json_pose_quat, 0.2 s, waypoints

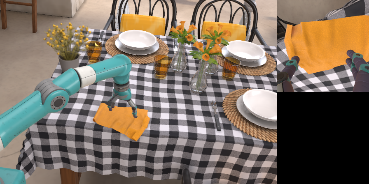R 458 -396 813, 9 -8 -99, 34 94 -4, 93, tips 0 -54 122, 10 53 123, -10 53 124. Camera -504 -508 1628, 80 5 -59, 12 -99 7
{"arm": {"position": [0.458, -0.396, 0.813], "rotation": [0.052, 0.170, 0.984, -0.029], "gripper": 0.093, "thumb": [0.000, -0.054, 0.122], "index": [0.010, 0.053, 0.123], "middle": [-0.010, 0.053, 0.124]}}

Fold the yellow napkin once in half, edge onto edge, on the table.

{"arm": {"position": [0.461, -0.392, 0.807], "rotation": [0.048, 0.188, 0.981, -0.021], "gripper": 0.095, "thumb": [0.000, -0.055, 0.122], "index": [0.010, 0.054, 0.123], "middle": [-0.010, 0.055, 0.123]}}
